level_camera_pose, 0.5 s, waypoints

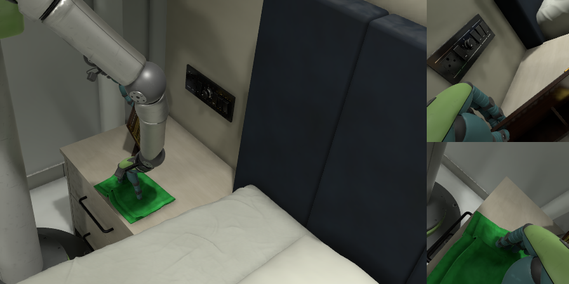R -167 1082 1134, 3 100 1, -68 1 74, 87, tips 16 -6 125, 21 94 127, 4 99 126, -12 101 122, -28 100 104. L -183 974 1444, 26 97 -4, -96 26 14, 5, tips 15 -35 125, 21 -56 126, 5 -55 125, -13 -53 122, -27 -52 109. Camera 1577, 6 61 79, 100 -9 0
R458770534503600501432501574087t500500500i500500500m500500500r500500500l500500500 L454744611526597496404526514005t500500500i500500500m500500500r500500500l500500500

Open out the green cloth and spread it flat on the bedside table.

R448770533511599508433502574078t499506500i501498498m500493500r500491500l500497502 L454735611526597496404526514026t500511500i500487500m499487500r501486500l501486500
